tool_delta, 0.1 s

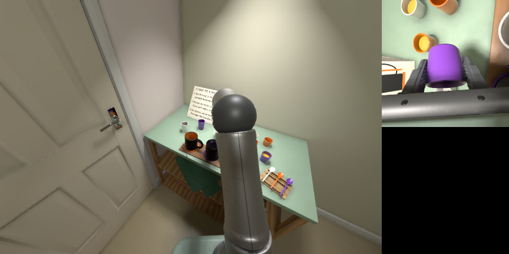R 255 503 609, 48 86 15, -33 34 -88, 51. Camera 667, 0 63 78, 100 0 0

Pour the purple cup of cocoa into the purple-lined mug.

R509470525492487512490
